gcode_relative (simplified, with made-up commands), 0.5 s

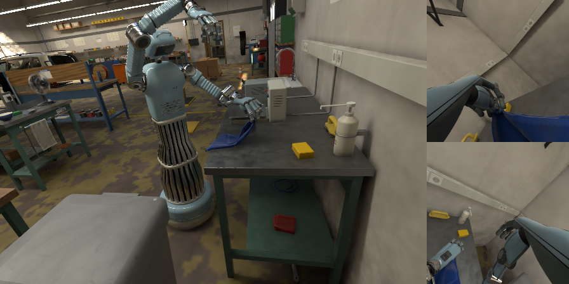R 527 95 1409, 0 0 -100, 100 0 0, 108, tips 16 23 126, 25 155 127, 7 155 127, -11 156 122, -28 156 103. L 691 186 1016, 42 5 -91, -90 15 -41, 0, tips 14 -87 124, 26 -91 127, 6 -97 128, -11 -90 122, -28 -93 106. Camera 1452 -526 1417, -77 46 -44, 56 82 -12

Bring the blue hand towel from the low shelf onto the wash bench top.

T2 G91 G1 X47.9 Y61.1 Z-53.7 A-2.9 B4.5 C1.5 S0.0
